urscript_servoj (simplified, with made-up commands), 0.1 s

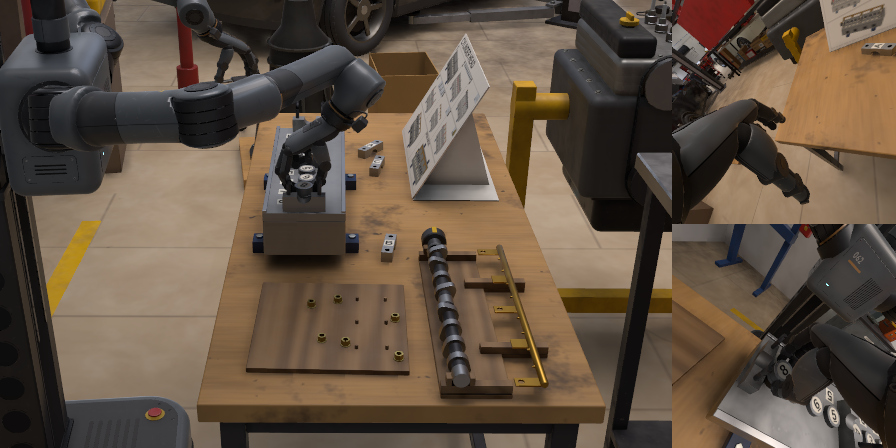R joints 89 52 -76 87 132 -108 -117, 508 -139 148, -1 0 -100, -100 9 1, 27, tips 17 25 123, 26 70 125, 6 69 124, -14 42 56. L joints 64 141 -86 117 -86 39 -148, 378 539 144, -1 0 -100, -83 -56 0, 96, tips 17 13 122, 29 -106 123, 6 -107 125, -18 -107 121. Torso joints 585. Base. Camera 416 -1727 865, 9 89 -45, 100 -9 0
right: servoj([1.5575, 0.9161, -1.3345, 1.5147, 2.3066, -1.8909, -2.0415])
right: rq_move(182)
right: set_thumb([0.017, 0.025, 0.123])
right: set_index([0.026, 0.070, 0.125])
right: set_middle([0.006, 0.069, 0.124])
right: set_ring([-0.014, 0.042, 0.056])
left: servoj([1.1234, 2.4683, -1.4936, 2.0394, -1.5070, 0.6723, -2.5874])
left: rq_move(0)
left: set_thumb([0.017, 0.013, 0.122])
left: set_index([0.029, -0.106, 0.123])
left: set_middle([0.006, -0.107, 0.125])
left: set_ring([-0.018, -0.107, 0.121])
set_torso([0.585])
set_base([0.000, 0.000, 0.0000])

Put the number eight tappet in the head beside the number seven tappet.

right: servoj([1.5530, 0.9114, -1.3363, 1.5145, 2.2966, -1.8781, -2.0357])
right: rq_move(221)
right: set_thumb([0.019, 0.039, 0.120])
right: set_index([0.025, 0.060, 0.122])
right: set_middle([0.006, 0.063, 0.122])
right: set_ring([-0.013, 0.042, 0.056])
